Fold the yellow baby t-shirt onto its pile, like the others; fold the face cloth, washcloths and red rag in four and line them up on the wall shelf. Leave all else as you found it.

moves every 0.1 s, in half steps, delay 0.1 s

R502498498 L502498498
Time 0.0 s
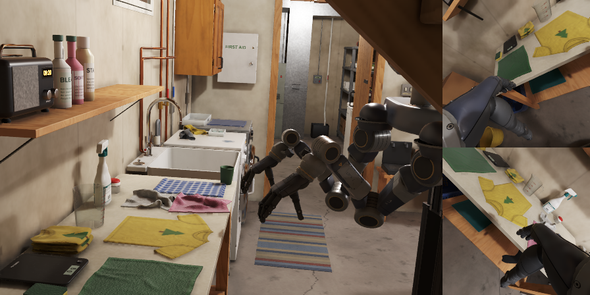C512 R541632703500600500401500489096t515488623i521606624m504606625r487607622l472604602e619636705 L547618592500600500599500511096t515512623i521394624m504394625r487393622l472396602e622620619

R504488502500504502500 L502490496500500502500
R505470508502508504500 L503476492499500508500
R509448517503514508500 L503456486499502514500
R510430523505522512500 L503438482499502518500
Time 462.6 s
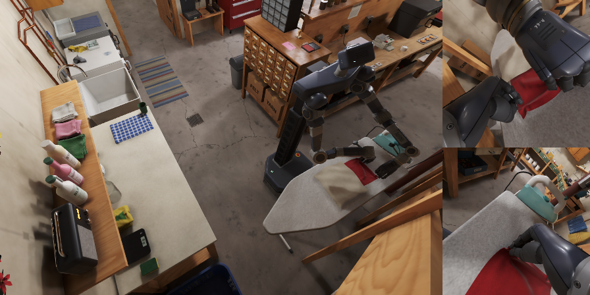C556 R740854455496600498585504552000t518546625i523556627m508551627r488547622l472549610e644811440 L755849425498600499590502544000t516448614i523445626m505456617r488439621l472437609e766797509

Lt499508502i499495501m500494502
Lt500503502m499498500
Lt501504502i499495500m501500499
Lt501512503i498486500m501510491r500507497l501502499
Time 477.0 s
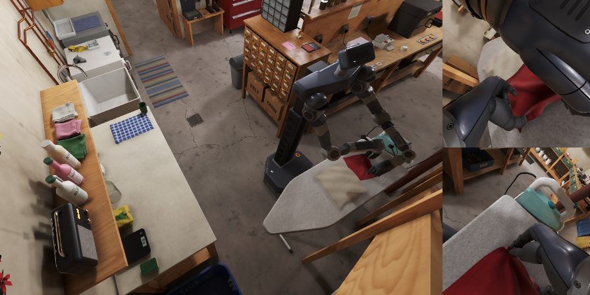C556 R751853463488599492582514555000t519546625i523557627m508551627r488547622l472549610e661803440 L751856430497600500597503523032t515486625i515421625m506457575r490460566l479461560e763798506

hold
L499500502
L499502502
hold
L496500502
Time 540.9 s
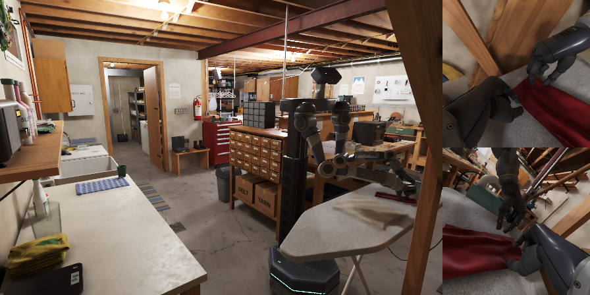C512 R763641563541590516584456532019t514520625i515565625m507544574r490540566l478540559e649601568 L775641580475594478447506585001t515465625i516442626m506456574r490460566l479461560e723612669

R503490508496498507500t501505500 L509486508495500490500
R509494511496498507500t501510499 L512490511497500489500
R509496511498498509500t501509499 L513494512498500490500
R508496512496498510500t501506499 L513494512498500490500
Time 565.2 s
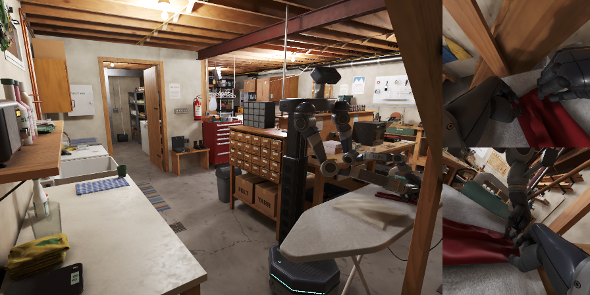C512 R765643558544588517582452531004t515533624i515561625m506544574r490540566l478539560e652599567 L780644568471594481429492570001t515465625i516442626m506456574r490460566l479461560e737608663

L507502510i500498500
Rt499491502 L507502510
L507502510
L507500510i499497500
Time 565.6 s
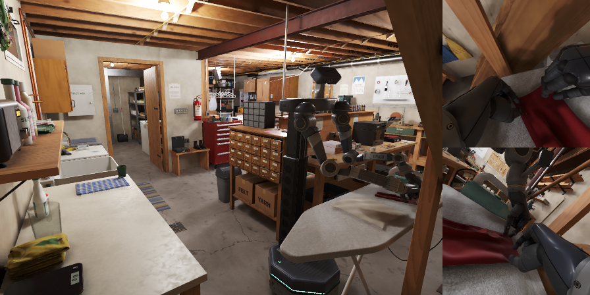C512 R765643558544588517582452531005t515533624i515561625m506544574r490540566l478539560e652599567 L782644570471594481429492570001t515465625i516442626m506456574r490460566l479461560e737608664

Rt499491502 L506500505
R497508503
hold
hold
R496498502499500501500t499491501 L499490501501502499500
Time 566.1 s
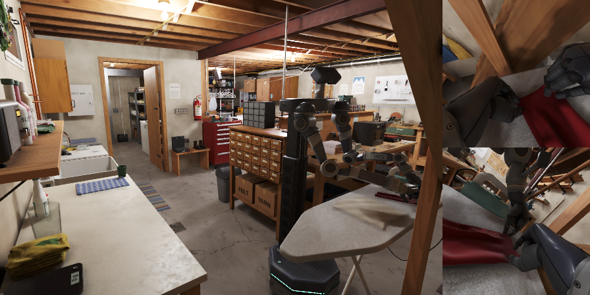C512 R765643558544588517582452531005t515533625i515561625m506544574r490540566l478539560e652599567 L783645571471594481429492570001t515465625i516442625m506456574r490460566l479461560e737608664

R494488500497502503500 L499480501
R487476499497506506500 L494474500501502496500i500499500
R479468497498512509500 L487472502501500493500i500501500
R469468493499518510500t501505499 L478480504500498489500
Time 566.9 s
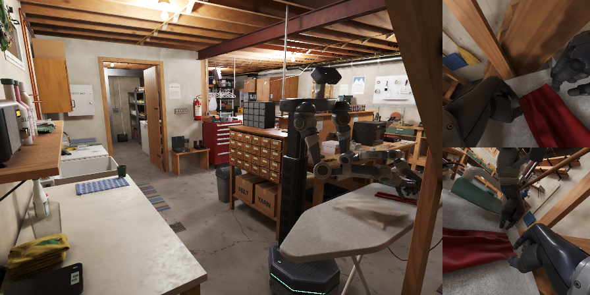C512 R757635555537593507591462516007t515531625i515561625m506544574r490540566l478539560e641603568 L779638572483597481427500569001t515465625i516441625m506456574r490460566l479461560e731610665

R461478489499528513500 L476492502498494485500
R460478487499526513500 L475492504498494485500
R460478487499526513500 L473492505498494485500
R461480489499528513500 L473494503496494483500
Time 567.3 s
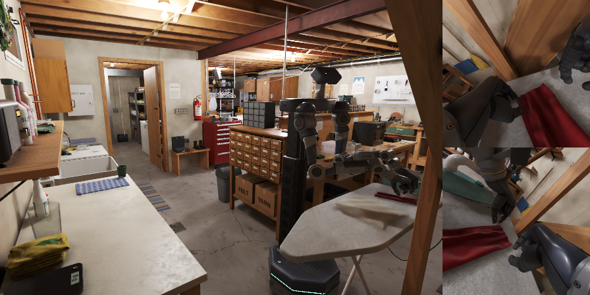C512 R748630552529596500596471497006t515532625i515561625m506544574r490540566l478539560e636606573 L775637572495598479425510565001t515465625i516442625m506456574r490460566l479461560e721612666

R464480492500528511500 L473496503496494483500
R467482494502526513500 L469498504496494483500
R467482497503526514500 L465500503495496482500
R469482498505528513500 L463500501496496480500
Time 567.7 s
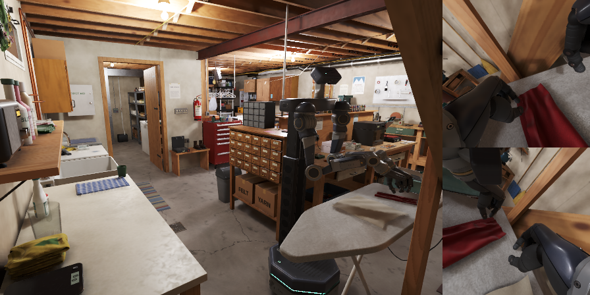C512 R740626550520598496595480477006t515532625i515561625m506544574r490540566l478539560e635608576 L769636573508597476424521561001t515465625i516442625m506456574r490460566l479461560e709613668

R469482498505528513500 L465500503496496480500
R469484498505526513500 L468500503495496482500
R470484497505526513500 L466502501495496482500e442486507
R470482497505526513500 L465502503498496482500e441484505
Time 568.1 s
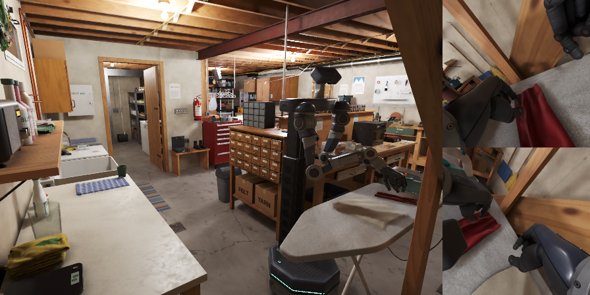C512 R733622549510599497590490457006t515532625i515561625m506544574r490540566l478539560e636608577 L763636573523594473426534558001t515465625i516442625m506456574r490460566l479461560e696611671

R470482497505526513500 L468500503496496483500
R474486498505522510500 L473500503497496486500
R482490499502514507500 L479500502497498489500
R492494500502508504500
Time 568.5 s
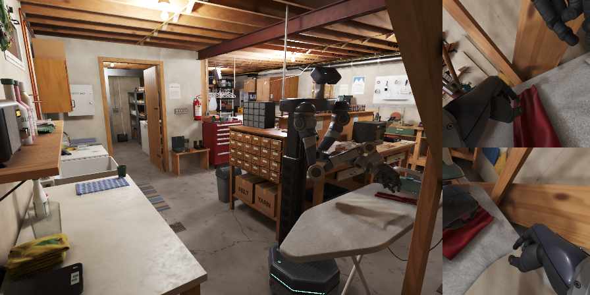C512 R726619549501600500581499441006t515532625i515561625m506544574r490540566l478539560e638607576 L756636573534589472429545555001t515465625i516442625m506456574r490460566l479461560e684607672

L499500501500500497500
hold
hold
hold
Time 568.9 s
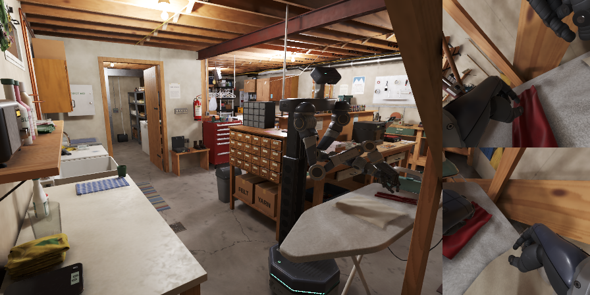C512 R726618548500600500578501438006t515532625i515561625m506544574r490540566l478539560e639607575 L755636573537588471431547554001t515465625i516442625m506456574r490460566l479461560e682607672

hold
hold
R500500503
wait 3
Lt504498500i500497501m500500501
Lt527487496i498475502m499498517r500500505l500500501
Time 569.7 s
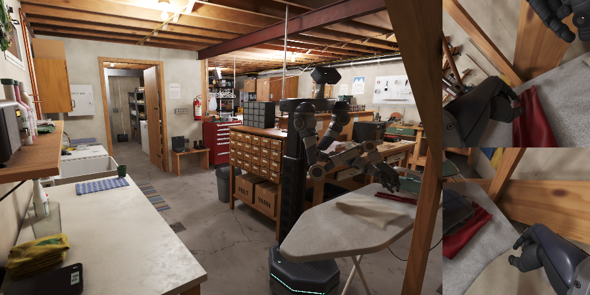C512 R726619549500600500579501438006t515532625i515561625m506544574r490540566l478539560e639607575 L755636573537588471431547554001t515465625i516442625m506456574r490460566l479461560e682607672

Lt545471484i500445493m498473545r498491535l499499516
Lt544456468i509427476m497421544r494448554l492478540
Lt521449458i511442472m499401514r492404530l483436536
Lt498457462i509469478m500418482r495411500l481423511
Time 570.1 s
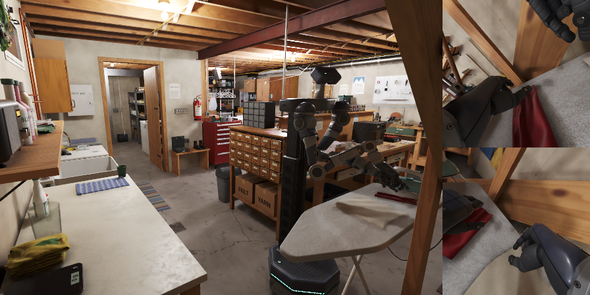C512 R726619549500600500579501438006t515532625i515561625m506544574r490540566l478539560e639607575 L755636573537588471431547554024t565430603i519376614m503406627r486434616l477452591e682607672

Lt490475478i505490490l487440486
Lt493491492i502496495m501488488r500485489
Lt494497500m501497496r500492493l500491492
Rt500499500i500502501 Lm500500499l501497497
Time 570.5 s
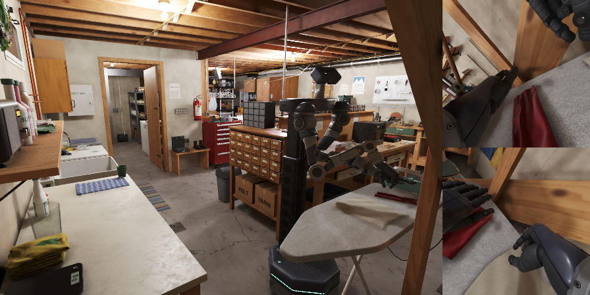C512 R726619549500600500579501438006t515532625i515561625m506544574r490540566l478539560e639607575 L755636573537588471431547554030t559398574i526357598m504348604r483361603l459379587e682607672

Rt500490502i500513503m499500511r500499505l501500501 Lm500501500r500495495
Rt499474502i500525502m498509531r499501525l501498514 Lt499499500m500501500
Rt500465500i504536499m497537547r496527550l499510538 Lt501500499m500496495
Rt500466497i504529497m498559538r496561548l493542546 Lt499499500
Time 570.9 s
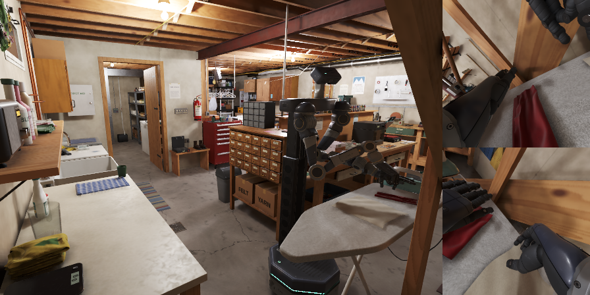C512 R726619549500600500579501438033t514515627i515580628m505547597r490538583l480536568e639607575 L755636573537588471431547554027t556396575i527357597m504352609r483355597l460377585e682607672

Ri505519496m500552518r498560528l492562528 Lt498499500
Rr501535507l494551506 Lt499500500
Rm500510499r501514498l499528494
Rr500508498l500511495 Lm500501500
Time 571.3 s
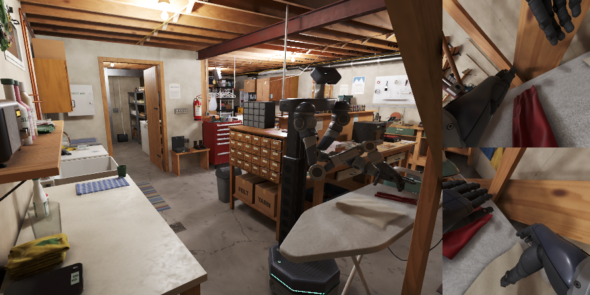C512 R726619549500600500579501438096t515488623i520602626m504604625r487600623l472597606e639607575 L755636573537588471431547554028t555396574i527357597m504350606r483355597l460377585e682607672

Lm500497496
hold
hold
hold
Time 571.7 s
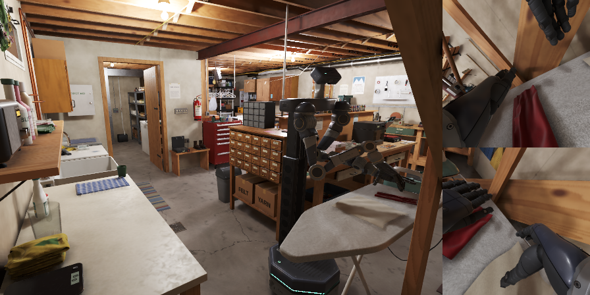C512 R726619549500600500579501438096t515488623i521601626m504606625r487607621l472602603e639607575 L755636573537588471431547554028t555396574i527357597m504350606r483355597l460377585e682607672

R500500503t500505501i500501500m500498500r500497500l500498501 L505492507501502501500
R502500504t500514501i500493500m500490500r500489500l500491504 L512484514501506501500
R503500506t500515501i500491500m500488500r500487500l500489505 L521476522501510501500m500501500
R504500504t500513500i500490499m500488500r500487500l500488503 L528468526501514501500m500497496
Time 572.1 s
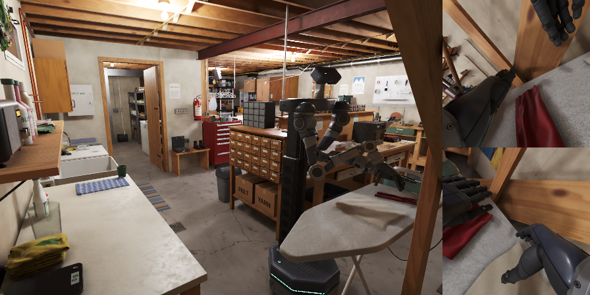C512 R726619549500600501579501438092t515494624i521600626m504603625r487602621l473597606e639607575 L756634574536589471431546556028t555396574i527357597m504350606r483355597l460377585e683607673

R506500505499498501500t500512500i500491499m500488500r500487500l500487501 L531464528502516504500
R505500507t500513500i500489500m500488500r500487500l500489500 L531466528502514504500
R505500507499500499500t500512500i500487500m500488500r500488500l500496500e498498493 L529466527503514503500
R503500506t500504500i500490500m500489500r500495500l500498500 L528466526503514503500
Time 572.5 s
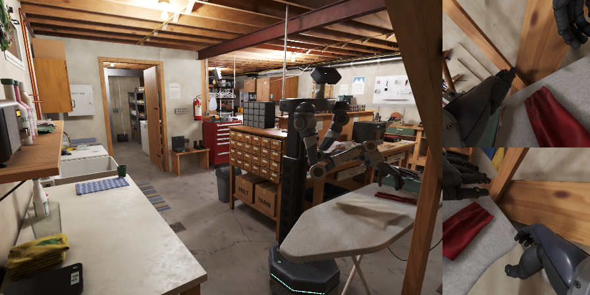C512 R727619550499600500579501439056t515513624i521584625m504584625r487583621l473579609e640607575 L764627580530590469437544565028t555396574i527357597m504350606r483355597l460377585e688608676

R503500503t500502500i500495500m500495500r500495500 L528464526503516503500
R504502504t500499500i501500500m501500500 L528466529503516503500
R510504509t500507499i500497499m500500499 L528468529501516501500
R516506518t500502500i500499500m500498500 L528472529501516501500
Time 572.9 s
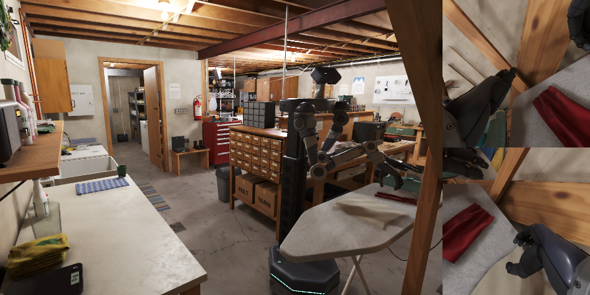C512 R729620550500600500579500438046t515516624i521577625m504578625r487577621l473578609e640606574 L770619586525591467445541572028t555396574i527356597m504350606r483355597l460377585e693610675

R525508526500498500500t500505500i500497500 L527476533503518503500
R532512530499498499500t500498500i500500501 L527478536503520503500
R537514531 L527480536501520501500
R535514533t500498500i500501500 L527480536501520501500
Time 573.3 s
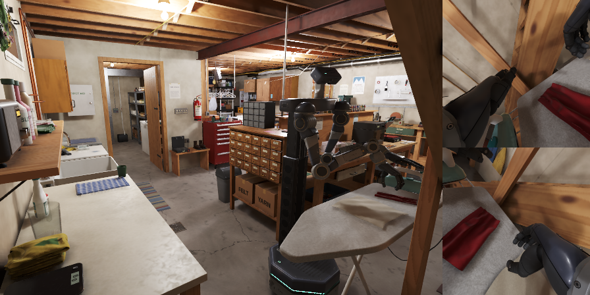C512 R735622556500600499579499439040t515520624i521575626m504576625r487576621l473578609e643605574 L776614593519592466455539580028t555396574i527356597m504350606r483355597l460377585e698612670

R535512533 L525480534501520501500
R535512533 L525480534503520503500
R535514533 L524480536504520501500
R535514533500498497500 L524480536503520500500
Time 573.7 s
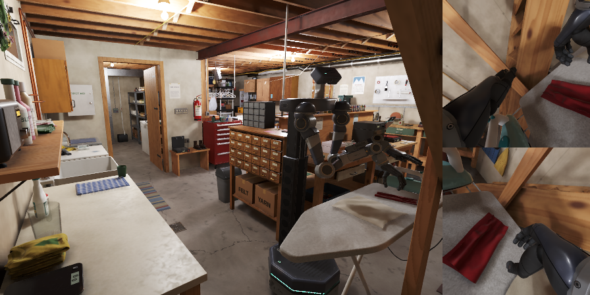C512 R743625563500600499579499439042t515518624i521575625m504576625r487576621l473578609e649604573 L782610600513593465467537587028t555396574i527356597m504350606r483355597l460377585e708613665

R534518531 L524484533501520501500
R531522528499500499500 L521488530501520501500
R528528526 L517490529501520501500
R525532526 L514492526503520500500
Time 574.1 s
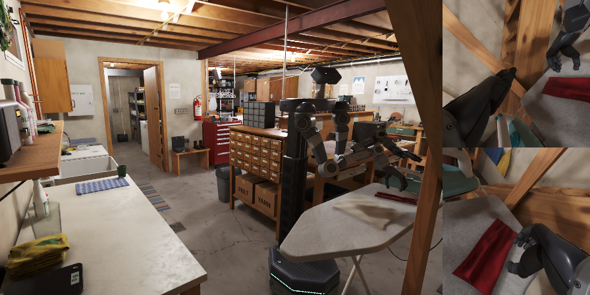C512 R751630569501600498580499440042t515518624i521575625m504576625r487576621l473578609e654602574 L788607607507593465481536591028t555396574i527356597m504350606r483355597l460377585e720613662

R524532525 L512494525503520500500
R525530523 L511494524501520501500
R521526519 L509496519501516501500
R512518514 L506496514501510499500
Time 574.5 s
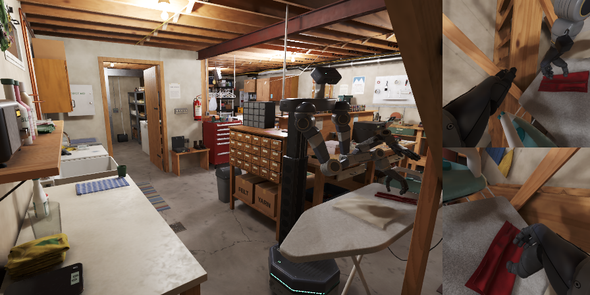C512 R757637574500600498580499440042t515518624i521575625m504576625r487576621l473578609e659600576 L791606612501594465495535594028t555396574i527356597m504350606r483355597l460377585e729611661

R505508507 L500496508501504499500
L497498503
hold
L497498500
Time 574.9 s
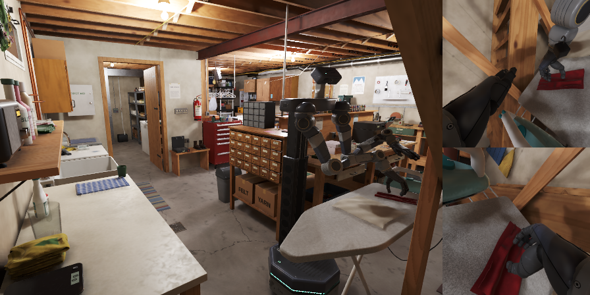C512 R759639575501600498580498440042t515518624i521575625m504576625r487576621l473578609e660600577 L792606614501594466498534594028t555396574i527356597m504350606r483355597l460377585e732610661

hold
hold
R499504499
R500508497
R500512497
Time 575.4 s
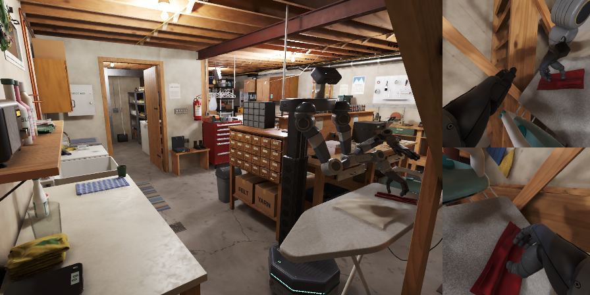C512 R759640575501600498580498440042t515518624i521575625m504576625r487576621l473578609e660600577 L792606614501594466498534594028t555396574i527356597m504350606r483355597l460377585e732610661

R500512497
R499510499
R497508500
R497508500 Lm500501500
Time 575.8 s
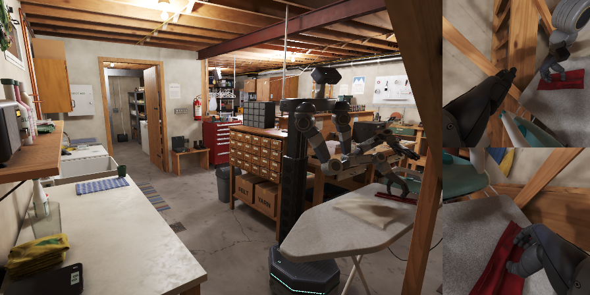C512 R760642574501600498580498440042t515518624i521575625m504576625r487576621l473578609e660600577 L792606614501594466498534594028t555396574i527356597m504350606r483355597l460377585e732610661

R497508500 Lm500497496
Lm500496495
hold
hold
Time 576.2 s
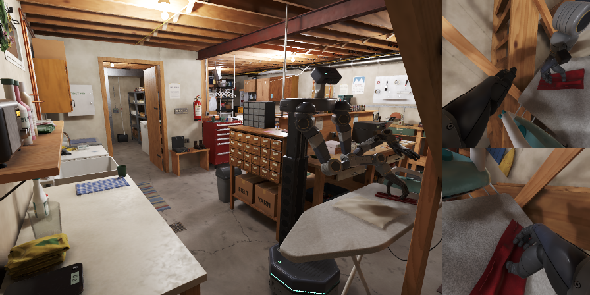C512 R759644574501600498580498440042t515518624i521575625m504576625r487576621l473578609e660600577 L792606614501594466498534594027t555396574i527356597m504351607r483355597l460377585e732610661

hold
hold
R496498499 Lm500501500
Lm500497496
Lm500496495
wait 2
